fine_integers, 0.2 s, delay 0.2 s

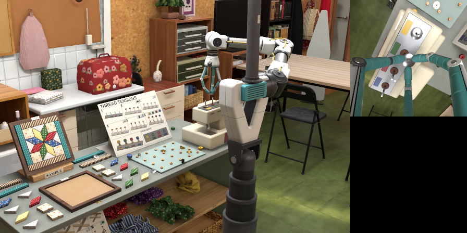R 508 -263 1071, 0 1 -100, 99 13 0, 16, tips 0 -14 198, 12 7 199, -14 7 199. Base. Camera -1203 1355 1717, 74 -59 -32, -62 -78 1
50805,-26311,107081,-20671,-23636,-122,1626,0,-1427,19826,1210,687,19862,-1378,689,19869,0,0,0

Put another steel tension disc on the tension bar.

50530,-27589,106344,-20686,-23639,11,133,0,-1013,19704,429,288,19561,-655,314,19640,5,1,-1
